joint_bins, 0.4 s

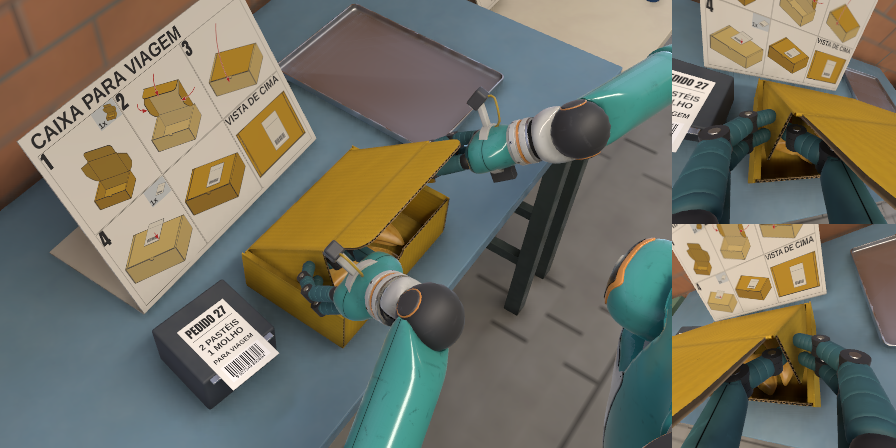R joints 53 57 -51 132 -163 70 -3, 508 -117 141, 79 27 -55, 11 -94 -31, 1, tips 0 2 143, 12 17 145, -12 22 146. L joints 48 49 -44 130 -163 74 -12, 511 102 142, 79 -27 -55, -11 -95 30, 0, tips 0 -1 143, 12 -16 146, -12 -22 145. Torso joints 466. Base. Camera 130 600 1013, 37 -50 -78, -80 -59 0

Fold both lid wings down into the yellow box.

128 128 128 128 128 128 128 16 128 117 132 128 134 129 128 135 130 128 128 128 128 128 128 128 0 128 128 128 128 128 128 128 128 128 128 128 128 128
